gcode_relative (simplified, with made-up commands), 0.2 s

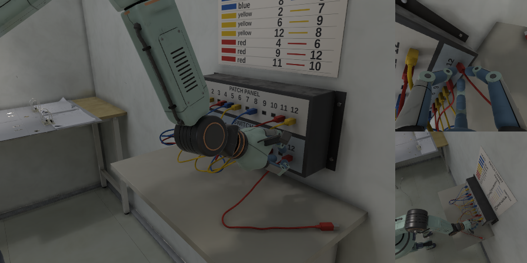R 641 -143 124, 90 -1 -44, -44 -1 -90, 19, tips 0 -18 147, 15 9 146, -15 8 146. Base. Camera 126 -531 414, 55 76 -34, 80 -59 -3

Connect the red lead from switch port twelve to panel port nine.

G91 G1 X-20.2 Y-16.9 Z-2.5 A0.4 B2.6 C-1.5 S24.2
M100 (thumb) 0.0 -1.7 0.2
M100 (index) 1.0 0.9 0.6
M100 (middle) -0.9 1.2 0.0
